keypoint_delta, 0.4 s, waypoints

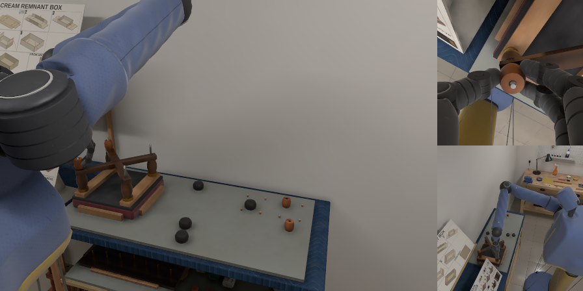R -504 596 1163, 1 100 0, 98 -1 21, 21, tips 0 -22 176, 15 21 178, -15 22 178. Base. Camera 801, 0 41 91, 100 -1 0

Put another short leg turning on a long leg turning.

R500505500495501498504501500t500498500i500502500m500502500 B500500500
